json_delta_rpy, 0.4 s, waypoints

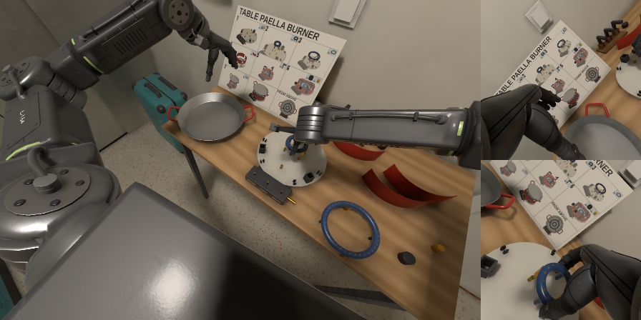R 507 55 87, 0 0 -100, 100 10 0, 64, tips 13 -1 105, 20 75 106, 5 76 105, -8 35 47, -18 35 43. L 534 331 222, 0 0 -100, -94 33 0, 81, tips 13 10 103, 18 -89 104, 3 -90 105, -11 -90 102, -24 -88 86. Base. Head 29 58. Camera 115 36 542, 47 26 -85, 49 -87 0

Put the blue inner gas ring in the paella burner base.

{"right": {"position": {"x": -1.1, "y": 3.1, "z": -4.8}, "rotation": {"roll": 0.2, "pitch": 0.0, "yaw": -0.4}, "grip": 0.60, "thumb": {"thumb_x": 0.2, "thumb_y": 12.4, "thumb_z": 0.7}, "index": {"index_x": -0.7, "index_y": -6.5, "index_z": 0.3}, "middle": {"middle_x": 0.1, "middle_y": -6.5, "middle_z": -0.4}, "ring": {"ring_x": 0.0, "ring_y": 0.1, "ring_z": -0.2}, "little": {"little_x": 0.2, "little_y": 0.1, "little_z": 0.1}}, "left": {"position": {"x": 0.0, "y": -0.1, "z": 0.1}}}
